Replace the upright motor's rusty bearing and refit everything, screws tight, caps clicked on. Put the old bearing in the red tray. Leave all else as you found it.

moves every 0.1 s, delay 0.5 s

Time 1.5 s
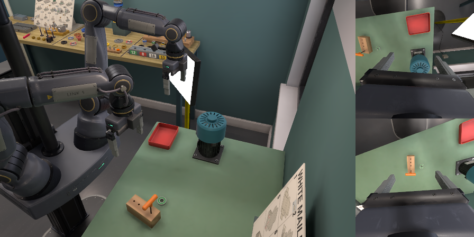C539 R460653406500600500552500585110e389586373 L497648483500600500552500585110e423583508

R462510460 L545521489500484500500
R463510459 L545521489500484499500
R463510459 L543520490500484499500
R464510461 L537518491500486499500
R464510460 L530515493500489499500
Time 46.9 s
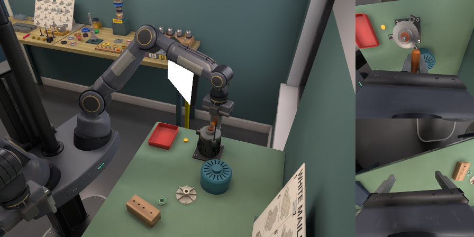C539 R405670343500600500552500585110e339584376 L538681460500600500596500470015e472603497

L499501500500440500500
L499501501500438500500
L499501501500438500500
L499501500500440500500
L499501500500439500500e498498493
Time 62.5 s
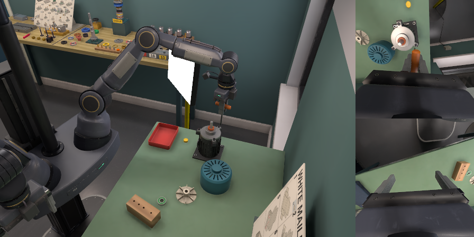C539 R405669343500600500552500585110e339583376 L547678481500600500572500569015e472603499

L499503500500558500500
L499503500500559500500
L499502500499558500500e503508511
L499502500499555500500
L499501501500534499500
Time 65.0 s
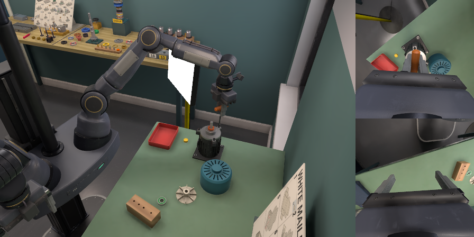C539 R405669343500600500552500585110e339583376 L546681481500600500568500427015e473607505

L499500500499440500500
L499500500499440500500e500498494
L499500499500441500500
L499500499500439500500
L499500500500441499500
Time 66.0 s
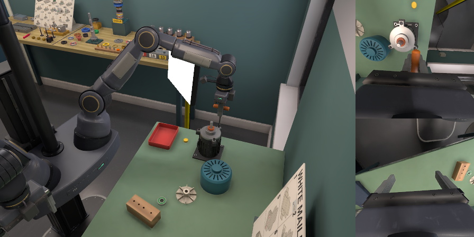C539 R405669343500600500552500585110e339584376 L546681481500600500517500599015e472603496

L499500500500440499500
L500500500500440500500e500499493
L499500500500441500500
L499500500500440499500
L499500500500441499500
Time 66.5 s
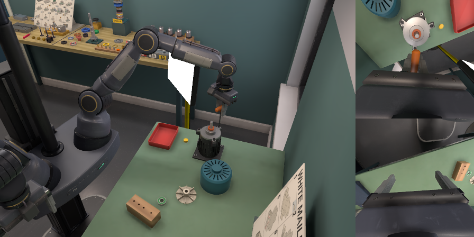C539 R405669343500600500552500585110e339584376 L546681481500600500419500559015e471601490

L499500500500444500500
L499496500500465500500
L499493500500492500500
L499493500500523500500
L499496501500547500500
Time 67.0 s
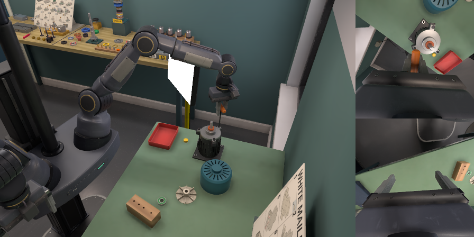C539 R405669343500600500552500585110e339583376 L546681481500600500411500454015e471600485

L499498500500558500500
L499499501500559500500
L499499501500560500500
L499499500499559500500
L499499500499560500500
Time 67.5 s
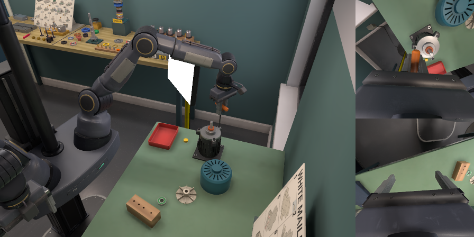C539 R405669343500600500552500585110e339583376 L546680481500600500409500458015e471600485

L499499500500560500500
L499499500500560500500
L499499500500559500500
L499499501500559500500
L499499500500559500500
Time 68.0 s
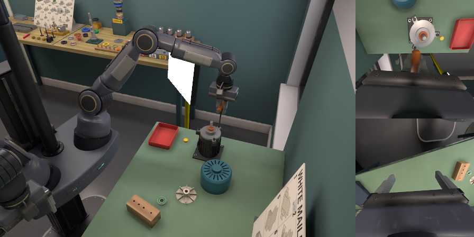C539 R405669343500600500552500585110e339583376 L546679481500600500422500562015e471601490

L499499500500559500500e501505512
L499499500500559500500
L499499501500559500500
L499499500500559500500
L498499500500561500500
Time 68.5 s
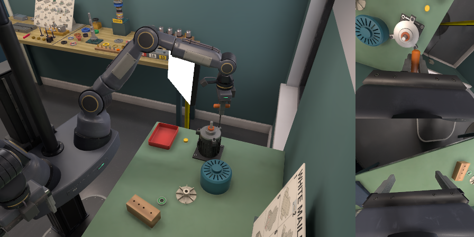C539 R405669343500600500552500585110e339583376 L546679481500600500521500598015e471602495

L498499500499560500500
L499499500499560500500
L499499500500559499500
L499499500500561499500
L499499500500559500500
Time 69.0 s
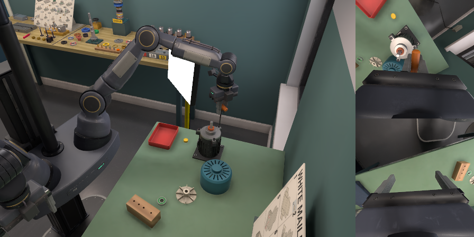C539 R405669343500600500552500585110e339584376 L546679481500600500597500525015e472604500

L499500500500559500500
L499500500500556500500
L498502500500536500500
L499505500
L499505501500502500500
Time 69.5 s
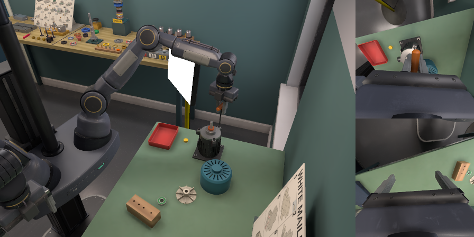C539 R405669343500600500552500585110e339584376 L546679481500600500565500424015e473607505

L499502500
hold
hold
L499500500500475500500
L499500500500450500500e500498496
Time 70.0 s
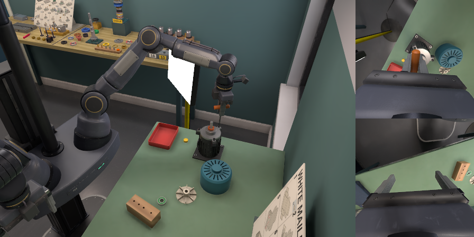C539 R405669343500600500552500585110e339584376 L546681481500600500516500401015e473608507

L499500500500441500500
L499500500500441500500
L499500499500440500500
L499500499500439499500
L499500499500441499500
L499500500500441500500
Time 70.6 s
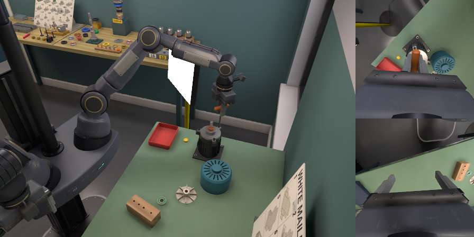C539 R405669343500600500552500585110e339583376 L546681481500600500559500419015e473607505

L500500500499440500500
L499500500499441500500
L499500499500441499500
L499500499500440500500
L500500499500440500500
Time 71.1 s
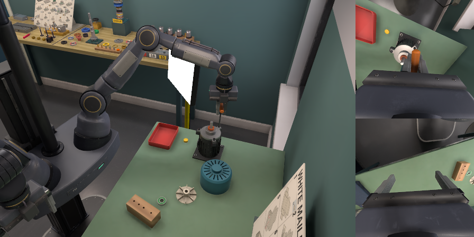C539 R405669343500600500552500585110e339583376 L546681481500600500599500517015e472604500

L500500500500440500500
L499500500500440499500e499498494
L499500500500440499500
L499500500500440499500
L500500500500439499500
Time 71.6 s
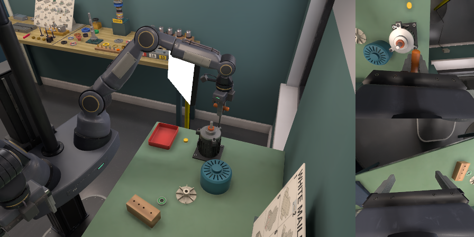C539 R405669343500600500552500585110e339583376 L546681481500600500529500596015e472603495

L500500500500441499500
L500500500500440499500
L500500500500441499500
L499500500500441499500
L499500500500441500500
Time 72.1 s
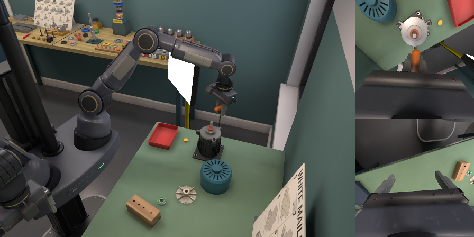C539 R405669343500600500552500585110e339584376 L546681481500600500435500576015e471602491

L499500500500445500500
L499496500500465500500
L499493500500490499500
L499493500500523499500
L499496500500547500500
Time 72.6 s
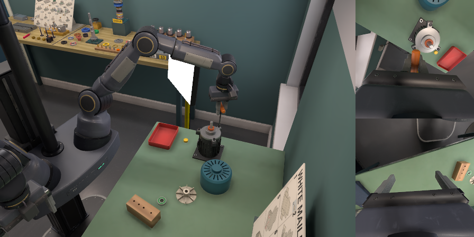C539 R405669343500600500552500585110e339584376 L546681481500600500406500465015e471601484

L499499501500558500500
L499499501500559500500
L499499501500560500500
L499499500500560500500
L499499500500560500500
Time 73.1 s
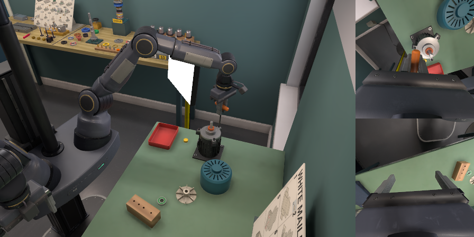C539 R405669343500600500552500585110e339584376 L546679481500600500419500441015e470600483

L499499500500559500500e502503513
L499499500500561500500
L499499501500560500500
L498499500500559500500
L499499500500560500500
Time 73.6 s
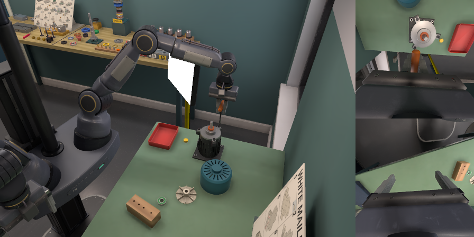C539 R405669343500600500552500585110e339584376 L546679481500600500411500545015e470600489

L499499500500559500500
L499499500500560500500
L499499500500561500500
L499499500500560500500
L499499500500559500500
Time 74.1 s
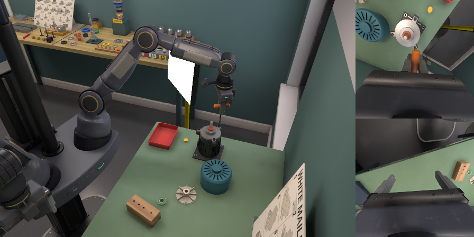C539 R405669343500600500552500585110e339583376 L546679481500600500512500599015e471602496

L499499500500560500500
L499499500500560500500
L499499500500559499500
L498499501500561499500
L498499500500561500500e502507511
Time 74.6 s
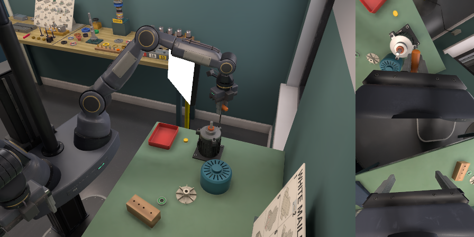C539 R405669343500600500552500585110e339583376 L546679481500600500590500544015e472604499

L499499500500560500500
L499500501500556500500
L499502500500535500500
L499506500
L499505500
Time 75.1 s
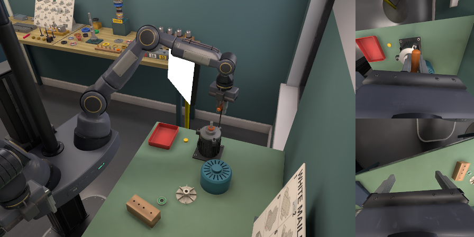C539 R405669343500600500552500585110e339584376 L546679481500600500572500430015e472606505

hold
hold
L499500500500476500500
L499500500500451500500
L499500500500440500500
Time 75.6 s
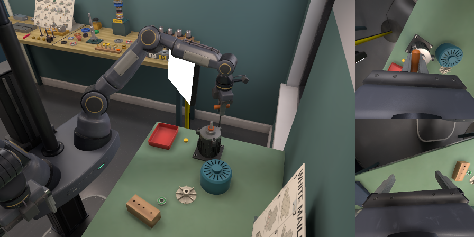C539 R405669343500600500552500585110e339584376 L546681481500600500515500401015e473609507

L499500500500439500500
L499500500500439500500
L499500500500441500500
L499500499500440500500
L499500499500440500500
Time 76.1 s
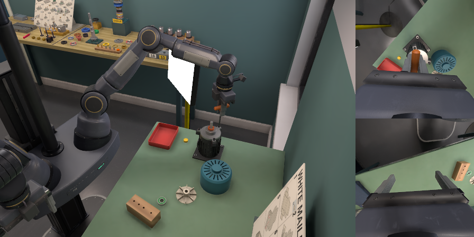C539 R405669343500600500552500585110e339584376 L546681481500600500557500418015e473607505

L499500499500440499500
L499500500500440499500
L500500500500440500500
L500500500500440500500e501498494
L500500500500440499500
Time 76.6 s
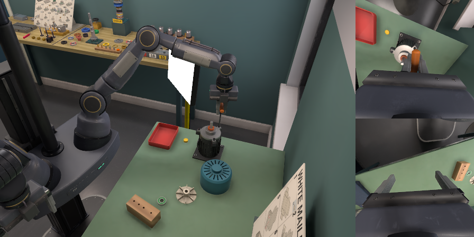C539 R405669343500600500552500585110e339584376 L546681482500600500599500515015e472604500

L499500500500440499500
L500500500500440499500
L500500500500440499500
L500500500500439499500
L499500500500440499500
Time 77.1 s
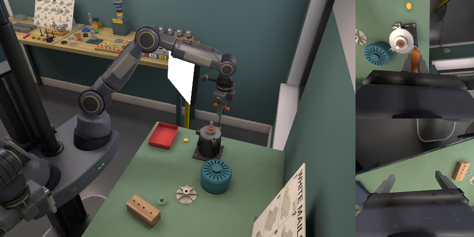C539 R405669343500600500552500585110e339583376 L546681481499600501541500591015e472603496

L499500500500441499500
L499500500500440499500
L500500500500440499500
L500500500500441500500
L500500500500439500500
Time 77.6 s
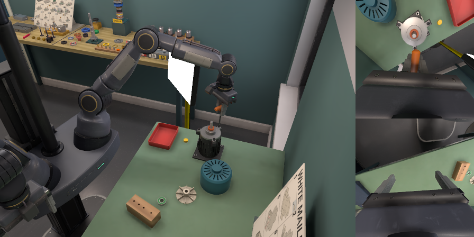C539 R405669343500600500552500585110e339583376 L546681481499600500428499570015e471601490

L499500500500444499500
L499496500500465499500
L499493500500491499500
L499493500500522500500
L499496500500547500500
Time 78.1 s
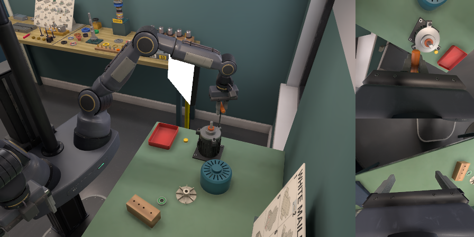C539 R405669343500600500552500585110e339583376 L546681481499600500406499467015e471600484

L499499501500558500500e501503515
L499499501500561500500
L499499501500560500500
L499499500499559500500
L499499500500560500500
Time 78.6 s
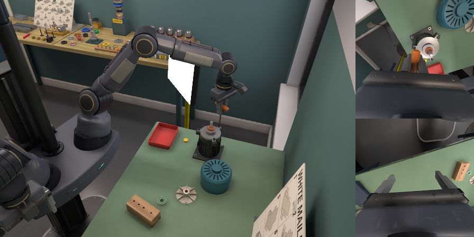C539 R405669343500600500552500585110e339583376 L546679481500600500413500450015e470600484

L499499500500560500500
L499499500500560500500
L499499500500559500500
L499499500500559500500
L499499500500561500500
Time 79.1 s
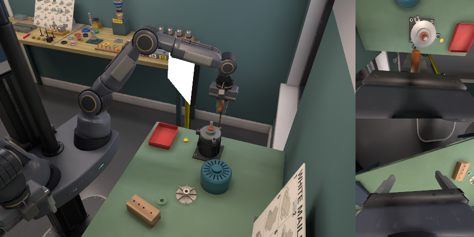C539 R405669343500600500552500585110e339584376 L546679481500600500417500556015e471601491

L499499500500560500500
L499499500500560500500
L499499500500560500500
L498499501500560500500
L498499501500561500500
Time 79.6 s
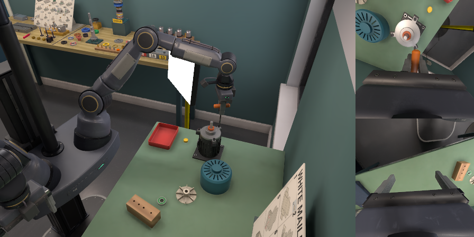C539 R405669343500600500552500585110e339584376 L546679481500600500513500599015e471602495

L499499500500559500500
L499499499500560500500
L499499500499560500500
L499499500499560500500e502506512
L499499501500560500500
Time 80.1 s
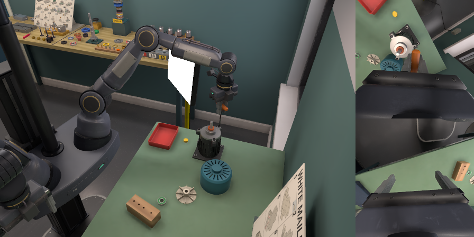C539 R405669343500600500552500585110e339584376 L546679481500600500591500542015e472604499

L499499501500561499500
L499499500500556499500
L499503500500534500500
L498506499
L499505500500502500500
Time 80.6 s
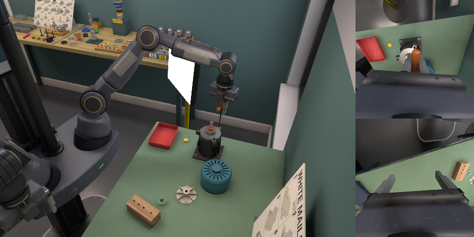C539 R405669343500600500552500585110e339583376 L546679481500600500570500429015e473607505

hold
hold
hold
L499500500500475500500
L499500500500450500500
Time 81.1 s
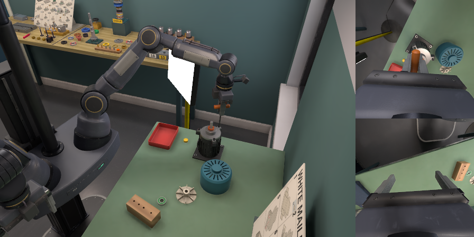C539 R405669343500600500552500585110e339583376 L546681481500600500513500401015e473608507

L499500500500440500500
L499500500500441500500
L499500500500440500500
L499500500500440500500
L499500499500440500500
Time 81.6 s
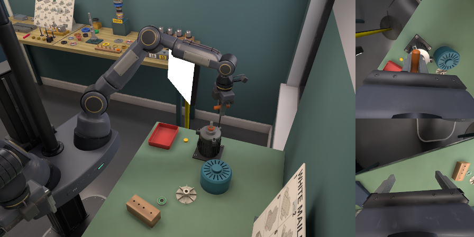C539 R405669343500600500552500585110e339583376 L546681481500600500537500407015e473608506

L499500499500440500500
L499500499500441500500
L499500499500441499500e499498494
L499500499500440499500
L500500500499440500500
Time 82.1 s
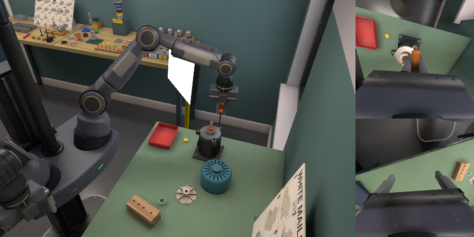C539 R405669343500600500552500585110e339583376 L546681482500600500600500503015e472605501

L500500500499441500500
L500500499500440499500
L499500499500439499500
L500500500500441499500
L500500500500440499500
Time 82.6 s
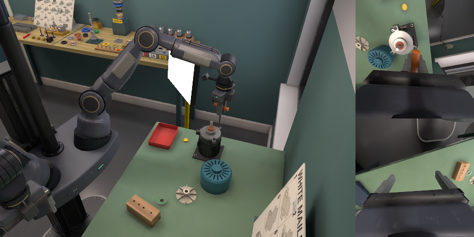C539 R405669343500600500552500585110e339584376 L546681482500600500543500590015e472603496

L500500500500440499500
L500500500500441499500
L500500500500441499500
L500500500500440499500
L499500500500440499500
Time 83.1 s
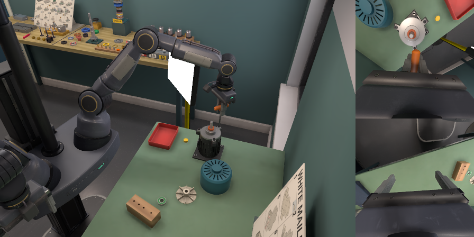C539 R405669343500600500552500585110e339584376 L546681481499600500447499585015e471602492

L499500500500440499500
L499500500500444499500e500499492
L499496500500466500500
L500493500500491500500
L499493500500523499500
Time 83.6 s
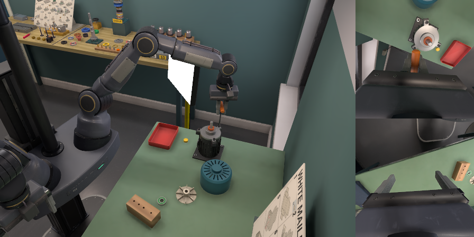C539 R405669343500600500552500585110e339584376 L546681481499600500402499480015e471601485

L499497500500547499500
L499499501500558500500
L499499501500559500500
L499498500500560500500
L499499500500559500500
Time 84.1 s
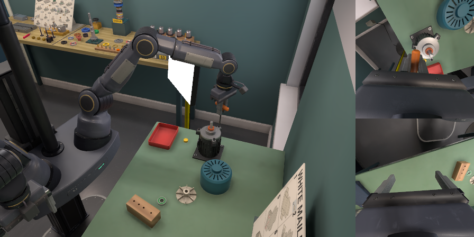C539 R405669343500600500552500585110e339584376 L546679481500600500417500444015e470600483

L499499501500560500500
L499499501500560500500
L498499500500560500500
L499499500500560500500
L499499500500561500500
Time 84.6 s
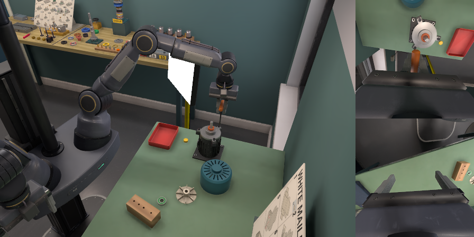C539 R405669343500600500552500585110e339584376 L546679481500600500412500548015e470601489

L499499500500559500500
L499499500500559500500
L499499500500559500500
L499499500500560500500
L499499501500561500500e502504512
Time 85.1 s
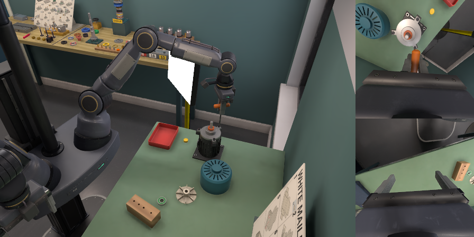C539 R405669343500600500552500585110e339584376 L546679481500600500494500600015e471601493

L499499500500561500500
L499499500500560500500
L498499500500560500500
L498499500499560500500
L499499500499560500500
